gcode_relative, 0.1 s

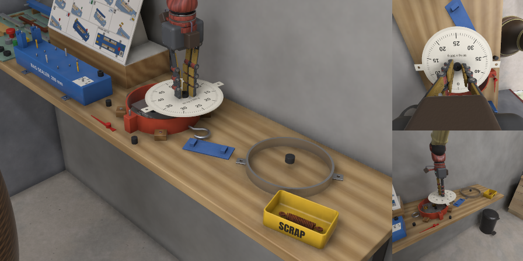R 675 -161 106, -1 -1 -100, -95 31 1, 21. Camera -236 -845 723, 68 48 -55, 58 -82 0

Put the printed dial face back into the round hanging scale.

G91 G1 X0.6 Y17.6 Z-1.1 A0.0 B0.0 C2.2 S0.2
